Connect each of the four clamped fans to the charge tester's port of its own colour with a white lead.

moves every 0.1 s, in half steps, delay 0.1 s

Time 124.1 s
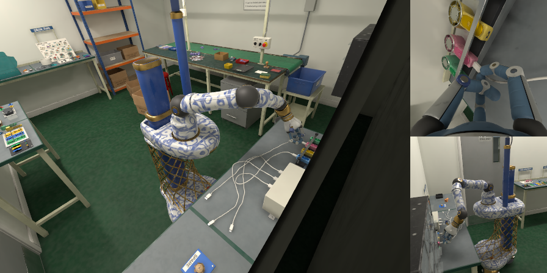C539 R621677442553574458452567557017t500528602i511507637m495508636e535592420

R520500478
R520500478497500497500t500500501
Ri489493495
R517500479
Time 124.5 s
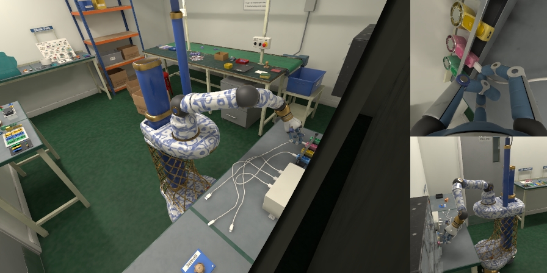C539 R621677442553573457453568556020t500528602i512508638m496510636e535592421

Rt500500499m508490493
R512502481i488492494
R505504489
R497508497
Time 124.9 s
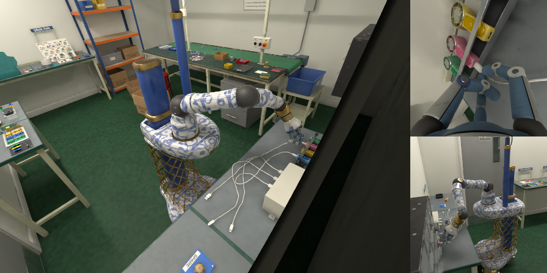C539 R621677442554573457453568556019t500528601i511508638m495510637e535592421

R490510502
R490508504t500500501i490495495
R492504503i492498496
hold
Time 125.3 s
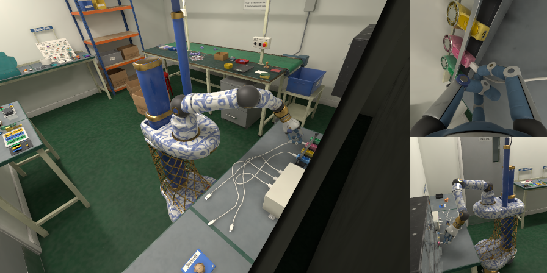C539 R620679443554572456454569556013t500528602i508501637m493503636e535592421

Ri492500497m511497493
Ri492499497m511496493
Rt500500499i512507502m488507502
Ri511508501m488508502
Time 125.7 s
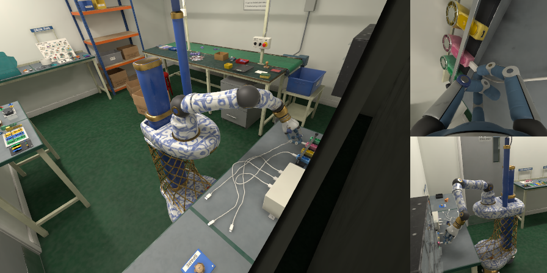C539 R619679443554572456453569556013t500528602i507501637m493502636e535592421

Ri510508501m488509502
Ri514510505m485510506
Rt500500501i507506506m493505506
Ri503503505m498501505
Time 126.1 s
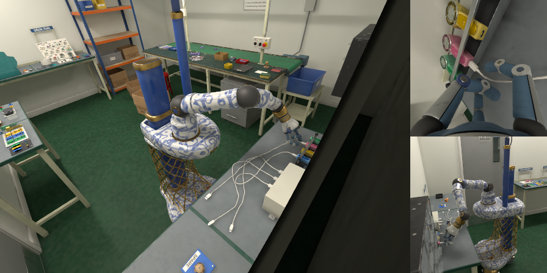C539 R619679443554572456453569556040t500528602i524513642m476514642e535592421

Ri500500504m501500504
Ri499500503
Rm501500502
hold
hold
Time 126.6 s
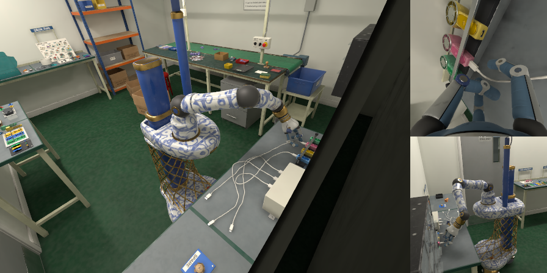C539 R619679443554572456453569556039t500528602i523514646m477514646e535592421

R479484504501504503500t500480518i510506494m490506494
R456468508502510505500t500451530i506503488m494503488
R430462497503516508500i503502487m497502487
R415466480504522510500i496498492m504498492
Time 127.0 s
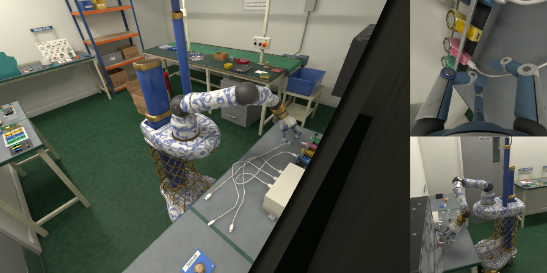C539 R611674443549574454455567560034t500488630i528516636m473516636e532586420

R405472467504526510500t500486503i492496497m508496497e464460466
R402478460504528510500t500494500i494496499m505497499
R402484453504530510500t500501500i495497500m505497500
R406488450506532511500t500501499i499500499m501499499
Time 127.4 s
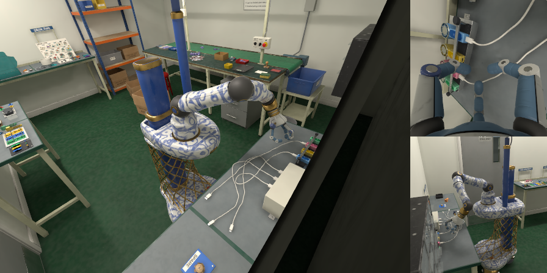C539 R593669437537578450462562569033t500476633i521512633m478513633e526580414

R407492448506532511500t500506497i493496495m508495495
R406492446504534510500t500500501i498499500m502499500e455476462
R407494442505536509500t500504498i492495496m508495496e453480461
R407496442505536509500t500512493i483490489m516490489e451480462
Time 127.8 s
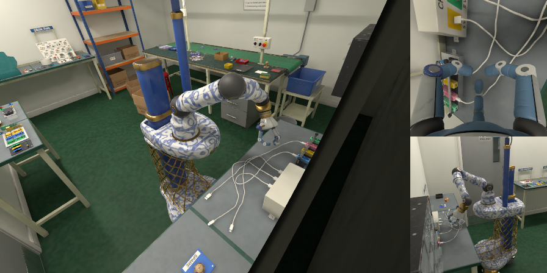C539 R573667426521582447476557578024t500480632i517510631m483510631e517573407

R407498442504536506500t500499501i502501502m498501502e449480466
R410498441502538505500e446480469
R410500441503538503500e442480472
R410500441501538503500e440480473
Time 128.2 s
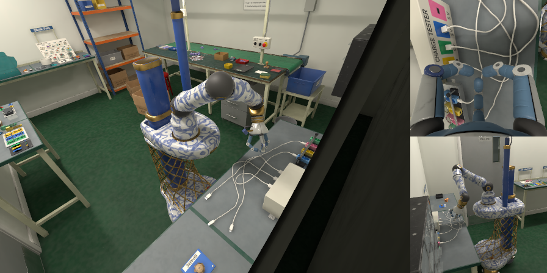C539 R554667414504584446495554584021t500481632i515509631m485509631e506569400

R409502438504538502500e434480471
R410504439506538500500e425482471
R409504438509538499500e416482472
R410506441511536500500e409484475
